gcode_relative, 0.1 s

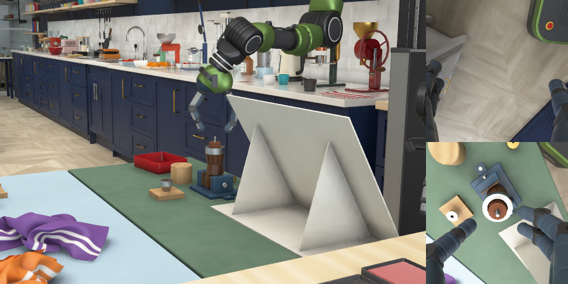R 590 -314 973, 0 0 -100, -61 80 0, 50, tips 0 -34 145, 12 33 147, -12 33 146. L 477 221 849, 0 0 -100, -100 0 0, 126, tips 0 75 145, 12 -74 147, -12 -74 147. Base. Camera 1747 592 1204, -77 -61 -18, -62 79 0

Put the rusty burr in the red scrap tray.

T1 G91 G1 X-0.3 Y0.0 Z-7.9 A0.0 B0.0 C0.0 S44.1
T1 M100 (thumb) 0.0 4.1 0.0
T1 M100 (index) 0.0 -5.8 -0.9
T1 M100 (middle) 0.0 -4.8 0.1
